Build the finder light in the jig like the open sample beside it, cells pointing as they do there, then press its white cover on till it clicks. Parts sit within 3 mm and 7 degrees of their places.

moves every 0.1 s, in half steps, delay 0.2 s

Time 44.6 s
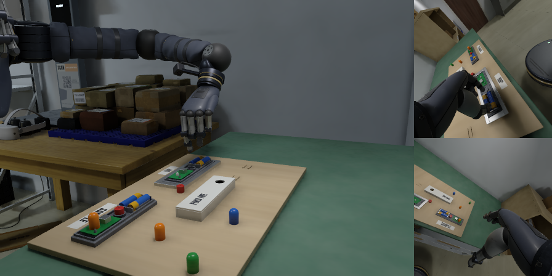C514 R422497380500600500583500444096t515488623i521606624m504606625r487607622l472604602e355463329 L493554452500600500544500590018t515476624i515429626m506457574r490460566l479461559e457495532

Lt500504501i500495501m500500505
Lt500514502i500483502m499496522
Lt500527501i503474501m499474543
Lt501530498i507472498m499451544
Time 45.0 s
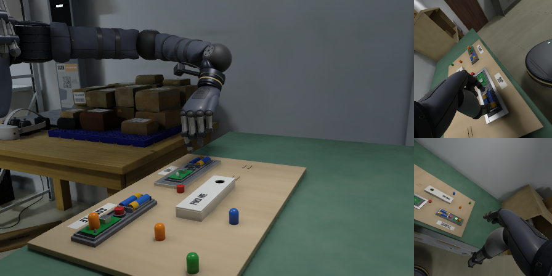C514 R422497380500600500583500444096t515488623i521606624m504606625r487607622l472604602e355463329 L492554452500600500544500590032t514485626i515418627m505457588r490460566l479461559e457495532

Lt501523496i506481496m501442528
Li506490498m501463509
Lt500505499m501480501
Lm501493500
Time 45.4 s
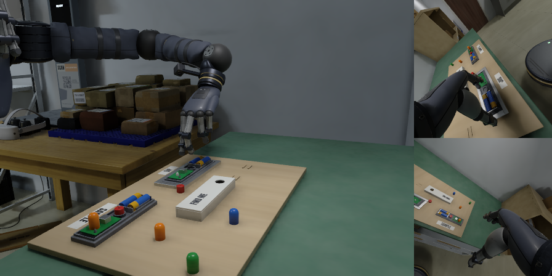C514 R422497380500600500583500444096t515488623i521606624m504606625r487607622l472604602e355463329 L493554452500600500544500590096t515511623i522397625m506401626r490460566l479461559e457495532

hold
hold
L498486486500508500500t500494502i500510502m500505500
L494474468500518500500t500486502i500517502m500512500
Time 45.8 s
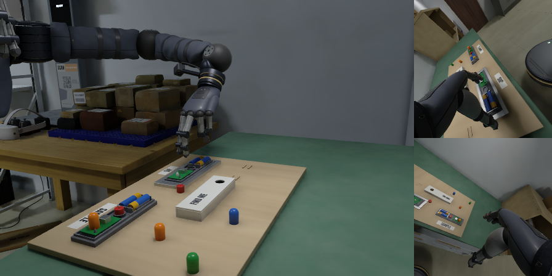C514 R422497380500600500583500444096t515488623i521606624m504606625r487607622l472604602e355463329 L493554452500600500544500590096t515512623i524394624m506394626r490460566l479461559e457495532

L489480438500536500500t500484501i500515501
L484494413500550500500i500511500m500511500
L482500401500558500500t500492499i500510499m500511499
L484500400500560500500t500488500i500511500m500512500e528502366
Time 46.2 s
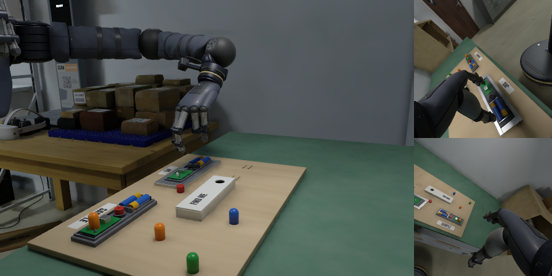C514 R422497381500600500583500444096t515488623i521606624m504606625r487607622l472604602e355463329 L490550439500600500566500575073t515497625i524411626m506406626r490460566l479461559e463495518

L483500405500556500500t500486500i500512500m500512500e516500363
L484500413500550500500t500488500i500512500m500512500e503500374
L487508439502536499500t500490500i500511500m500512500
L494512466499520498500t500491500i500506500m500511500
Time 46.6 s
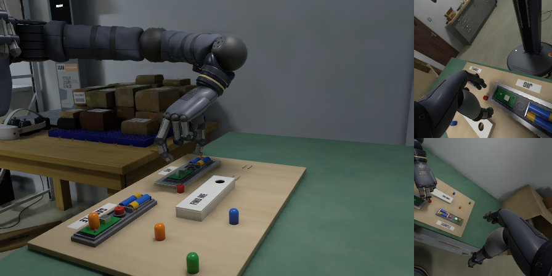C514 R422497380500600500583500444096t515488623i521606624m504606625r487607622l472604602e355463329 L487551418499600500591501541044t515483624i524426626m506421625r490460566l479461559e467496488

L498508488499508498500t500498500i500503500m500505500
L500504500500502500500t500497500m500504500
Li500502500m500501500
Lt500492498i499505499m500504499r500499498l500500499
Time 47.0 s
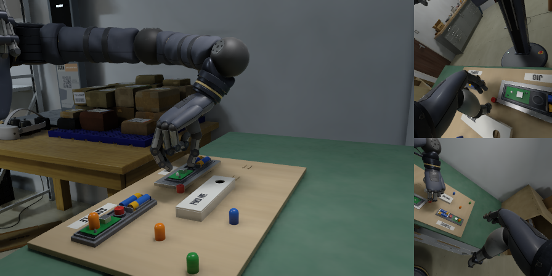C514 R422497381500600500583500444096t515488623i521606624m504606625r487607622l472604602e355463330 L486553414500600500595500532030t515476625i524432625m506431625r490460566l479461559e466497481

Lt500497500i500501500m500501500r500499500l500500501
Lt500499500i500499500
Lt500502501r500500501l500500501
hold
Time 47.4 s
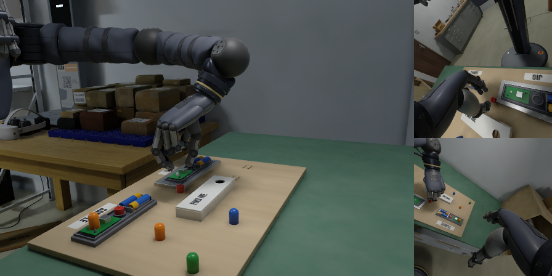C514 R422497380500600500583500444096t515488623i521606624m504606625r487607622l472604602e355463330 L486553413500600500595500532024t515472624i524434625m506433625r490459566l479461560e466497481

L498502501
L497516499
L499532498
L500542500
L500542500
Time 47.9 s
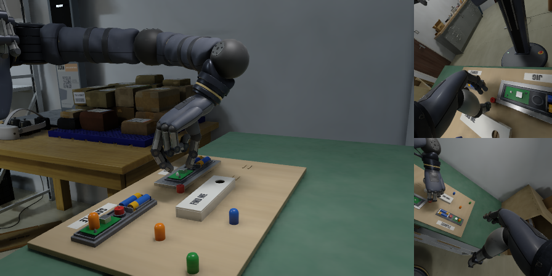C514 R422497380500600500583500444096t515488623i521606624m504606625r487607622l472604602e354463330 L486556413500600500595500532026t515474625i524433625m506433625r490459566l479461560e466499481

L500534500
L500522500
hold
L500502500
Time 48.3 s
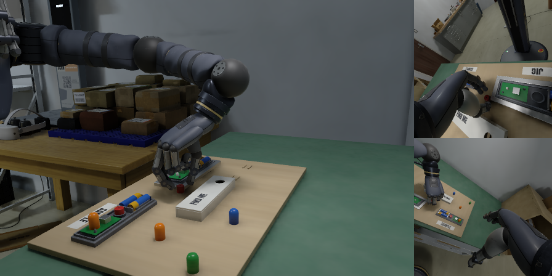C514 R422497380500600500583500444096t515488623i521606624m504606625r487607622l472604602e354463330 L486564413500600500595500532026t515474625i524433625m506433625r490459566l479461560e466503480

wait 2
Lt500495500i500504500m500504500
Lt500494500i500505500m500505500
Lt500494500i500505500m500505500
Lt500495500i500505500m500505500
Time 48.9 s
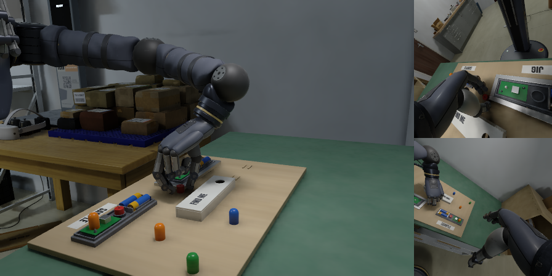C514 R422497380500600500583500444096t515488623i521606624m504606625r487607622l472604602e355463330 L486564413500600500595500532019t515470625i524436625m506436625r490459566l479461560e466503479

Lt500495500i500505500m500505500
Lt500495500i500505500m500505500
Lt500500499i500506500m500501500
Lt500494498i499502499m500502499l500500499
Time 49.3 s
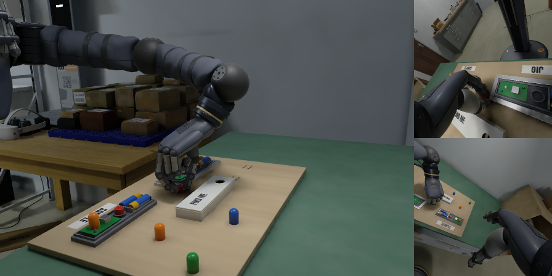C514 R422497380500600500583500444096t515488623i521606624m504606625r487607622l472604602e355463330 L486564413500600500595500532010t515466625i524441626m506441626r490459566l479461560e466503479

Lt501488496i499504498m500505497r500500497l500500497
Lt502485495m500506497l501500497
Lt501489497m500504498r500500497
Li499505498m499505498r500500497l501499497
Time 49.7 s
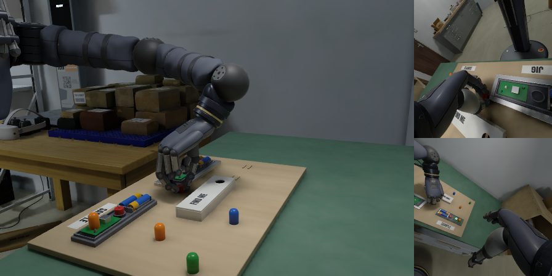C514 R422497380500600500583500444096t515488623i521606624m504606625r487607622l472604602e355463330 L486564413500600500595500532008t515464624i524441626m507441625r490459563l479461557e466503479

hold
Lt501490497r500500497
Lr500500497l500500498
L500496500t502489496l500500498
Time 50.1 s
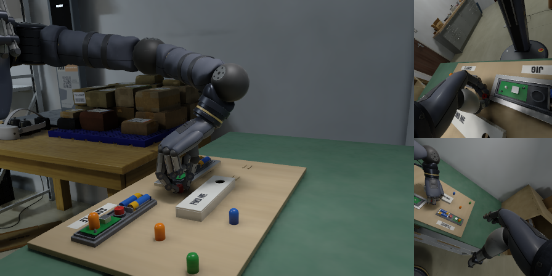C514 R422497380500600500583500444096t515488623i521606624m504606625r487607622l472604602e355463330 L486564413500600500595500532008t515464624i524442625m506441625r490460560l479460555e466503479

L500478500i498506498r500499497l500500498e502482499
L500460506500504500500m500506497l500499498
L503458529500518500500
L507466556500532500500t502489497r499499499
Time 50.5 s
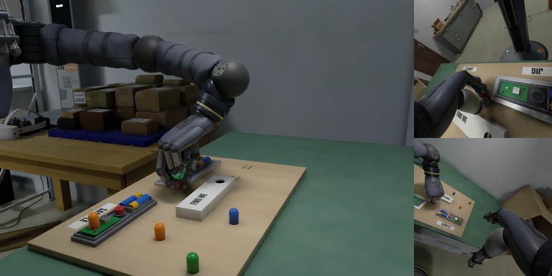C514 R422497380500600500583500444096t515488623i521606624m504606625r487607622l472604602e355463329 L486559414500600500595500531008t515464624i524441625m506442625r490459558l479460552e466500480

L514478577500544500500t501487496i499507498r499499499l500499499
L515494590500552500500
L514502586501550502500r500499499e502490533
L512506574503544501500
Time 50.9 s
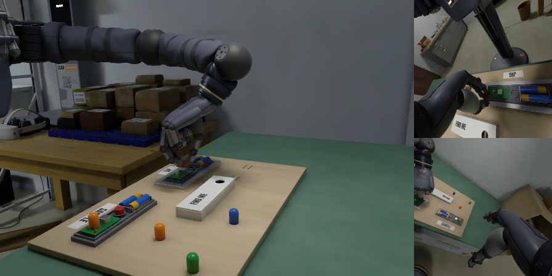C514 R422497380500600500583500444096t515488623i521606624m504606625r487607622l472604602e355463329 L488555430500600499600500500007t515464624i524441625m506442625r490458556l478458551e467497487

L507514548502528499500
L503522522502512499500
L502516506
L500506500
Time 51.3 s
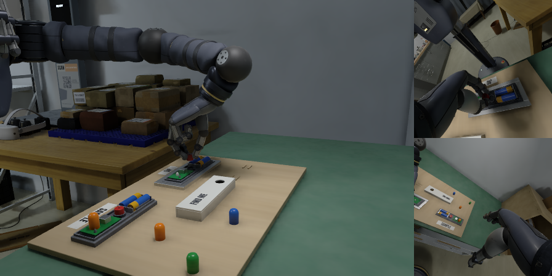C514 R422497380500600500583500444096t515488623i521606624m504606625r487607622l472604602e355463329 L490558441500600500597500477007t515464624i524442625m506442625r490457556l478458551e467497492

L497502499500500500500
L498500501
hold
hold
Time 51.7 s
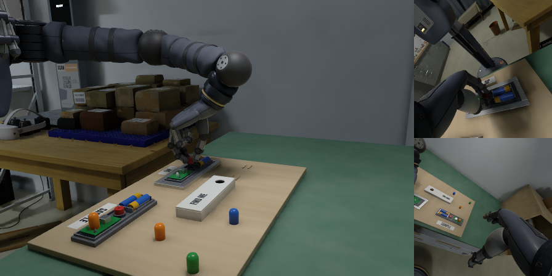C514 R422497380500600500583500444096t515488623i521606624m504606625r487607622l472604602e355463329 L490558441500600500597500477007t515464624i524442625m506442625r490457556l478458551e467497492

hold
L504506499
L506512500500502500500
L503516501
L500516500
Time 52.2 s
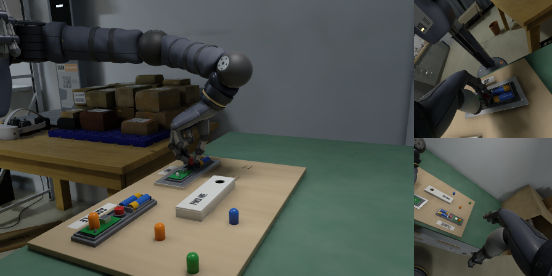C514 R422497380500600500583500444096t515488623i521606624m504606625r487607622l472604602e355463329 L491560441500600500597500476007t515464624i524442625m506442625r490457556l478458551e467498491

Lt502487496i498508497
hold
hold
hold
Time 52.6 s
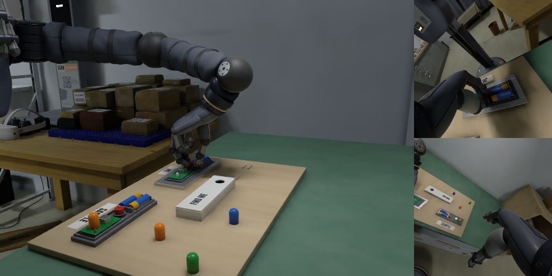C514 R422497380500600500583500444096t515488623i521606624m504606625r487607622l472604602e355463329 L491562441500600500597500476007t515464624i524442625m506442625r490457556l478458551e467499490

hold
L500500500t501491497i499505498m500504498
Lt500497499i500502499m500501499
Lt500501500i500499500m500499500
Lt500502500i500498500m500498500
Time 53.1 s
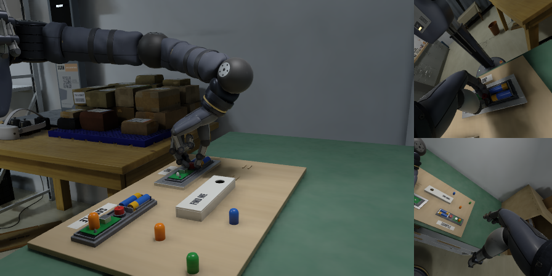C514 R422497380500600500583500444096t515488623i521606624m504606625r487607622l472604602e355463329 L491562441500600500597500476008t515464624i524441625m506441625r490457556l478458551e467499490

Lt500503500i500496500m500496500
Lt500505500i500495500m500495500
Lm500495500r500503503l500501501
Lm500498500r500502506l501502505
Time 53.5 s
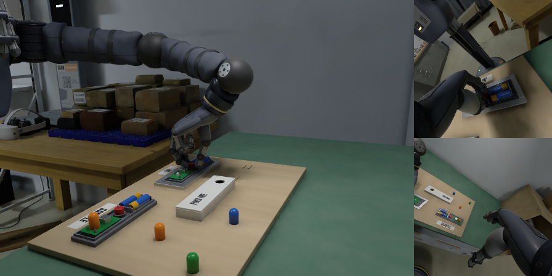C514 R422497380500600500583500444096t515488623i521606624m504606625r487607622l472604602e355463329 L491562441500600500597500476014t515467624i524438625m506438625r490457556l478458551e467499490

L500494500r500501505l500502504
L500474500m500500501r500500503l501502504
L498456494500496500500t500503500i500498500m500497501r500500502l501502503
L496448474500482500500r500500502l501501503
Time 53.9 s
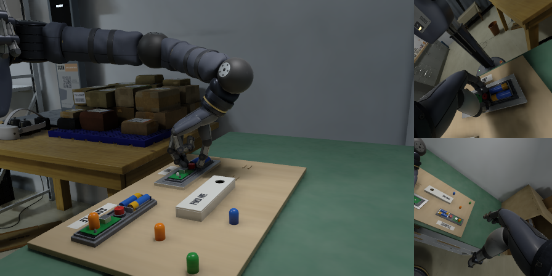C514 R422497380500600500583500444096t515488623i521606624m504606625r487607622l472604602e355463329 L491560441500600500597500476020t515471624i524435625m506435625r490459561l478461555e467498491

L493454450500468500500i500498500r500500502e502480479
L490474426500452500500r500500502e499488471
L487492410500442500500r500500502l500499501e498502467
L486500402498438501500r500500502e497506470
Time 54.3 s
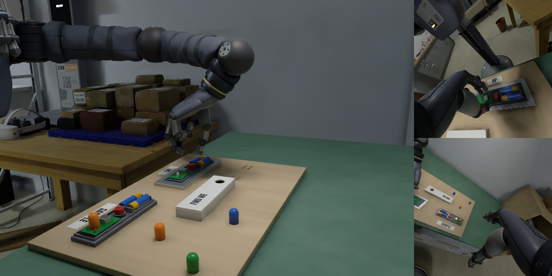C514 R422497381500600500583500444096t515488623i521606624m504606625r487607622l472604602e355463329 L490551433500600500600500494026t514473624i524433625m506432626r490460564l479462558e467495487

L486502402498438501500l500499501
L487500404500438500500l500500501
L487500404499436498500
L486500402497436499500e497496484
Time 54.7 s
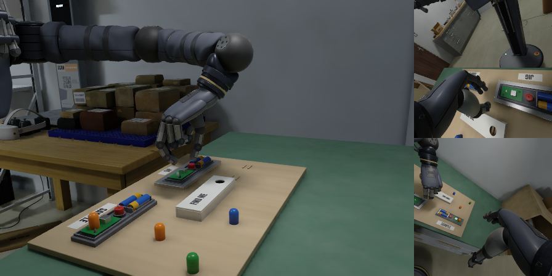C514 R422497380500600500583500444096t515488623i521606624m504606625r487607622l472604602e355463329 L487550409499600501589500545026t514473624i524433625m506432626r490460566l479461559e466496480

L486500402497438499500
L486500402497438499500
L487502404497438499500
L489502409499440498500e491482465
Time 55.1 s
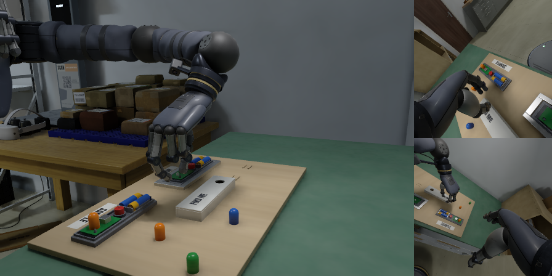C514 R422497380500600500583500444096t515488623i521606624m504606625r487607622l472604602e355463329 L484550390500600501563500578026t514473624i524433625m506432626r490460566l479461559e465495474

L488502420499448498500
L491508444497464499500
L495514470497480499500
L501510489
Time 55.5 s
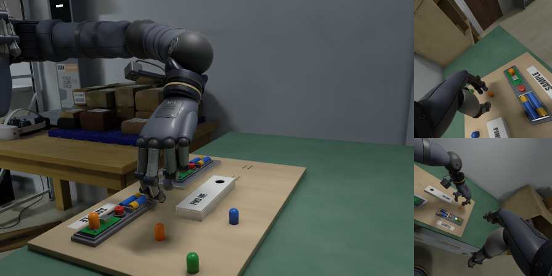C514 R422497380500600500583500444096t515488623i521606624m504606625r487607622l472604602e355462329 L481551370499600500523500597026t514473624i524433625m506432626r490460566l479461559e463492466

hold
hold
hold
hold
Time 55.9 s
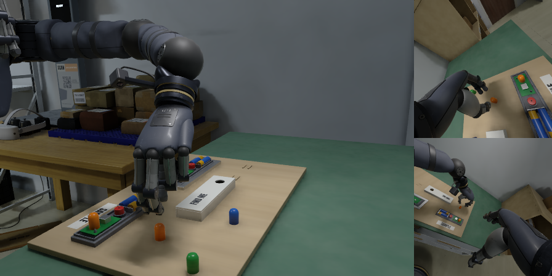C514 R422497380500600500583500444096t515488623i521606624m504606625r487607622l472604602e355463329 L481552369500600500520500598026t514473624i524433625m506432626r490460566l479461559e463493466

hold
L500504500
L500516500
L500532500
L500542500
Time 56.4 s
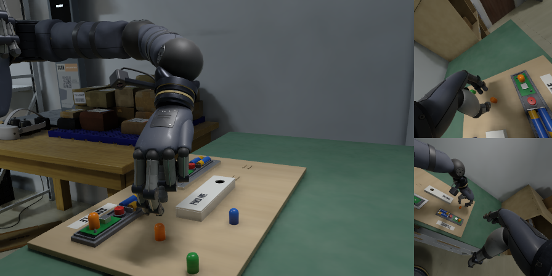C514 R422497380500600500583500444096t515488623i521606624m504606625r487607622l472604602e355462329 L481554369500600500520500598026t514473624i524433625m506432626r490460566l479461559e463494465

L500542500
L498532501500498500500
L500520500
L501512502
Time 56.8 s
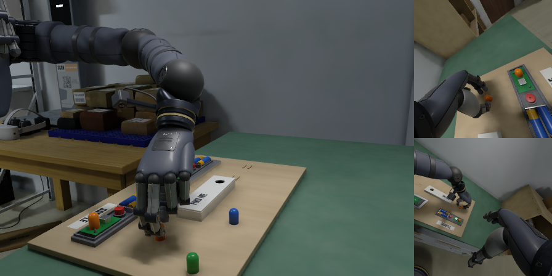C514 R422497380500600500583500444096t515488623i521606624m504606625r487607622l472604602e355462329 L481562369500600500520500598026t514473624i524433625m506432626r490460566l479461559e462499465

hold
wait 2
Lt501496500i500505500m500506500
hold
Lt500496500i500505500m500506499
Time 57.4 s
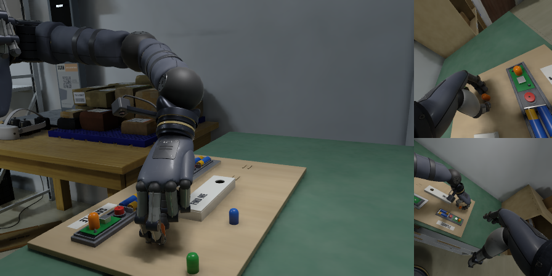C514 R422497380500600500583500444096t515488623i521606624m504606625r487607622l472604602e355462329 L481564369500600500519500598024t515473624i524434625m506433626r490460566l479461559e462500465

Lt500496500i500505500m500506499
Li500505500m500505500
Lt500496500i500506500m500504500
Lt500496500i500506500m500505500
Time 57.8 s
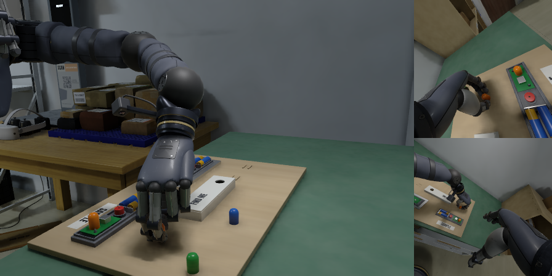C514 R422497380500600500583500444096t515488623i521606624m504606625r487607622l472604602e355462329 L481564369500600500519500598013t515468624i524440626m506441625r490460566l479461559e462500465

Lt500501500i500501500m500505500
Lt501496499i499502499m500502499
Lt501490497i498504498m500502498r500500498l500499498
Lr500500497l501500497
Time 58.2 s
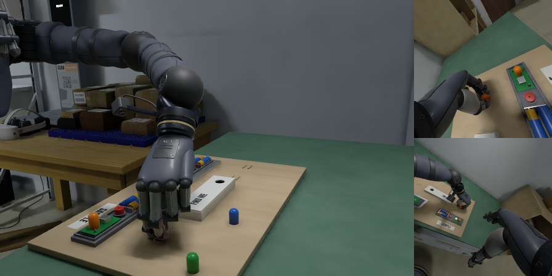C514 R422497380500600500583500444096t515488623i521606624m504606625r487607622l472604602e355462329 L481564369500600500519500598010t515469625i524443626m506445626r490460566l479461559e462500465

Lm500503498l501499497
Li499505498r500500497l501499497
Lm500504498r500500497
Lt501491498l500500498
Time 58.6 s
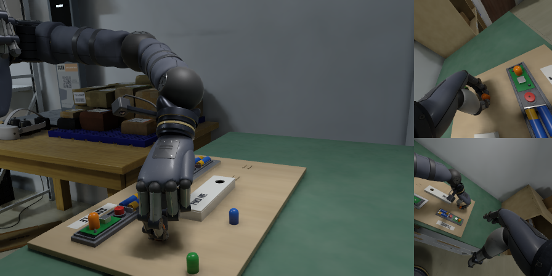C514 R422497380500600500583500444096t515488623i521606624m504606625r487607622l472604602e355462329 L481564369500600500519500598009t515467624i523443626m506443625r490460563l479460557e462500465

Lr500500497l500500498
Lt501490497l500500498
L500488500r500499497l500499498e502486499
L500468500i499506499l500499498
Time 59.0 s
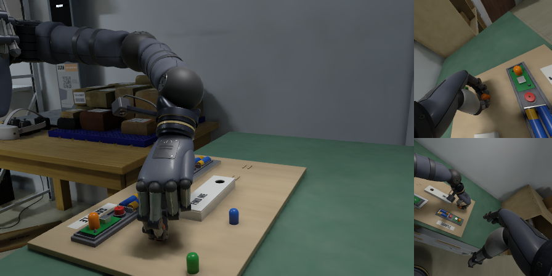C514 R422497380500600500583500444096t515488623i521606624m504606625r487607622l472604602e355462329 L481564369500600500519500598008t515467624i524443625m506444625r490460560l479460554e462500465

L500454515500494500500
L500454540500482500500i499506498m500505498r499499498l500499499
L502468568500470500500
L504486587500462500500t501490497e516440593
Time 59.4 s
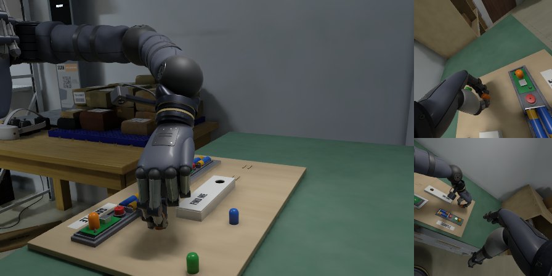C514 R422497380500600500583500444096t515488623i521606624m504606625r487607622l472604602e355463329 L481556373500600500513500599008t515466624i524443626m506443625r490459557l478459552e464492471

L504496593500458500500t501488497i499506498r500498499
L502500594501456502500
L500500594501456502500
L500500594501456502500m499506498e492474582
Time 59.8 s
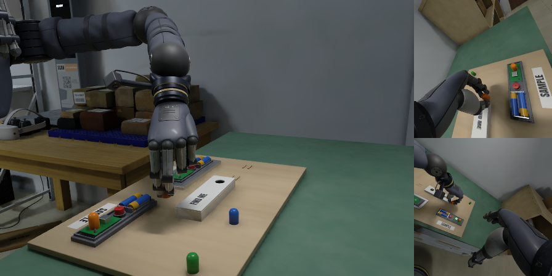C514 R422497380500600500583500444096t515488623i521606624m504606625r487607622l472604602e355463329 L482554393501600500482500598008t515466624i524443626m506443625r490457556l478458551e466480491

L502500596501456502500e490498589
L506500594500456500500
L505500591500456500500
L503500585502460499500
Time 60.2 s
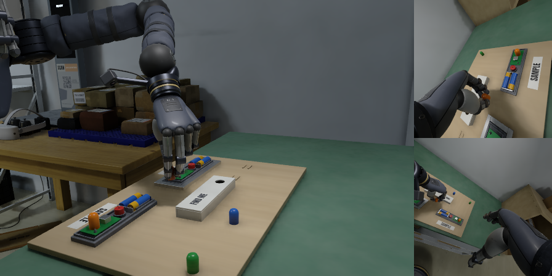C514 R422497380500600500583500444096t515488623i521606624m504606625r487607622l472604602e355463329 L483554412500600499454500589008t515466624i524443626m506444626r490457556l478458551e464477511

L503506564502470499500
L500516535501482502500
L500518515501492502500t502490497m500504498
L501510504t502492497i499506498m500503498
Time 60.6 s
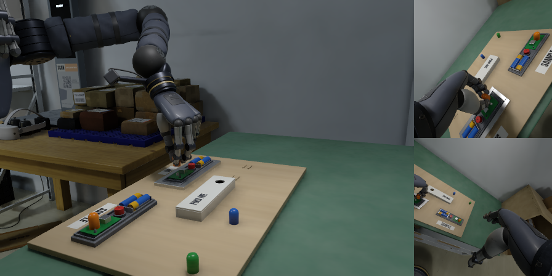C514 R422497381500600500583500444096t515488623i521606624m504606625r487607622l472604602e355463329 L483555428501600499432501574007t515466624i524443626m506444625r490457556l478458551e461480523

L500504500
hold
Lt501492498
hold
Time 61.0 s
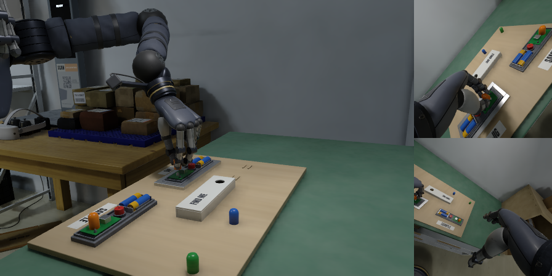C514 R422497380500600500583500444096t515488623i521606624m504606625r487607622l472604602e355463329 L483557429500600500431500572008t515466624i525443626m506444625r490457556l478458551e461481523

hold
Lt501491498
Li498506498
Lt502490497
